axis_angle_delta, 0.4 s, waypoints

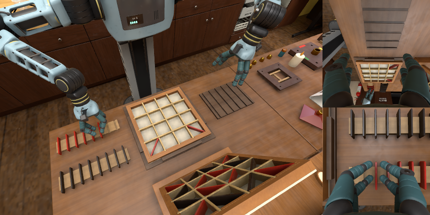R 401 -345 53, 39 0 -92, -1 -100 0, 15, tips 19 -15 131, 19 16 131, -19 15 131, -19 -15 131. L 448 231 172, 0 -30 -95, 100 0 0, 112, tips 19 66 131, 19 -66 131, -19 -66 131, -19 66 131. Base. Camera 767 -214 622, -51 22 -83, 42 91 -1

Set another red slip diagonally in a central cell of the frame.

right position: 0.0 0.1 -2.0; gripper: 1.5; index: 0.0 0.0 0.0; middle: 0.0 0.0 -0.1; ring: 0.0 0.0 0.0
left position: 0.0 0.0 0.0; thumb: 0.0 0.0 0.0; index: 0.0 0.0 0.0; middle: 0.0 0.0 0.0; ring: 0.0 0.0 0.0
base: 0.0 0.0 0.0
